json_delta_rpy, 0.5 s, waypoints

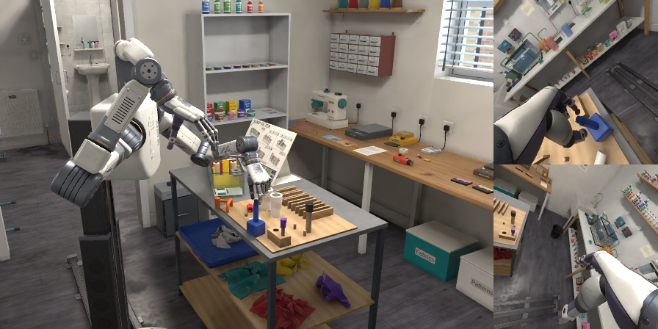R 319 -421 526, 0 0 -100, 100 0 0, 96, tips 15 -12 123, 21 106 124, 4 106 125, -13 107 122, -28 104 102. L 504 48 163, 0 0 -100, -46 89 0, 25, tips 15 -19 125, 15 -75 125, 6 -43 74, -10 -40 66, -21 -39 60. Base. Camera 468 -1582 869, 0 95 -33, 100 0 -1

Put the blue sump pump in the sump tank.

{"right": {"thumb": {"thumb_x": 0.0, "thumb_y": 0.1, "thumb_z": 0.0}}, "left": {"position": {"x": 0.1, "y": -0.3, "z": -24.5}, "rotation": {"roll": 0.0, "pitch": -0.4, "yaw": -1.0}, "grip": 0.09, "thumb": {"thumb_x": 0.1, "thumb_y": -12.1, "thumb_z": 0.0}, "index": {"index_x": 0.1, "index_y": 9.8, "index_z": 0.1}, "little": {"little_x": 0.2, "little_y": 0.0, "little_z": 0.1}}}
